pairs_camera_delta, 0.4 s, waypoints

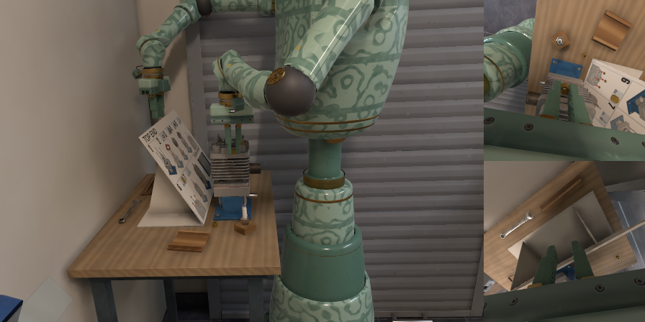R -281 -157 1229, 4 95 31, 38 -30 87, 24. L -21 -33 978, 3 95 31, -100 3 3, 12. Base. Camera 485, -4 -95 -31

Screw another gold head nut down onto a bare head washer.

R: position x=+0 y=+0 z=+0 | L: position x=+11 y=-76 z=+70 rotation rx=-1.2 ry=-27.8 rz=-9.4 grip=-3 | base forward=+0 left=+0 turn_left=+0.0
